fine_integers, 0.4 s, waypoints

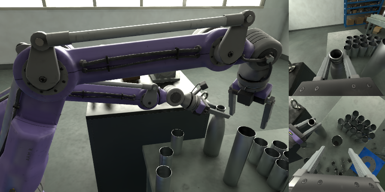R 469 -572 170, 37 -8 -93, -22 -98 0, 80. L 631 -483 63, 60 -70 -38, -76 -65 0, 34. Camera -95 -589 503, 72 49 -49, 57 -82 1
46947,-57200,16990,30216,-3317,5917,7970,63118,-48328,6319,20754,-9576,13893,3374

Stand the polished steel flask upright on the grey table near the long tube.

47009,-57238,16977,30220,-3318,5912,7970,63248,-48307,6110,20760,-9610,13843,5071
